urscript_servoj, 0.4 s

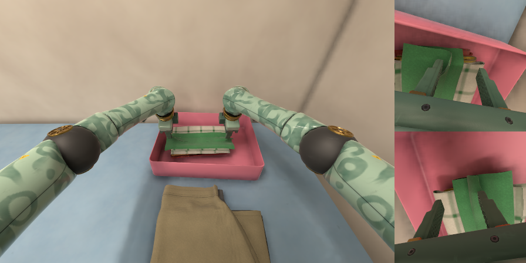R joints 86 7 -81 37 86 -79 -36, 717 -132 98, 37 -1 -93, -93 -2 -37, 54. L joints 86 4 -82 35 87 -78 -33, 717 119 97, 37 1 -93, 93 2 37, 54. Torso joints 309. Base. Head 0 40. Camera 163 0 555, 77 0 -64, 0 -100 0
servoj([1.4953, 0.1177, -1.4058, 0.6542, 1.5063, -1.3758, -0.6205]) # right
rq_move(130) # right
servoj([1.5020, 0.0770, -1.4236, 0.6099, 1.5153, -1.3613, -0.5782]) # left
rq_move(131) # left
set_torso([0.309])
set_base([0.000, 0.000, 0.0000])
set_head([-0.0016, 0.6984])

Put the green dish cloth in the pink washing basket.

servoj([1.4954, 0.1238, -1.4111, 0.6651, 1.4759, -1.3405, -0.6188]) # right
servoj([1.5010, 0.0918, -1.4314, 0.6382, 1.4836, -1.3282, -0.5647]) # left
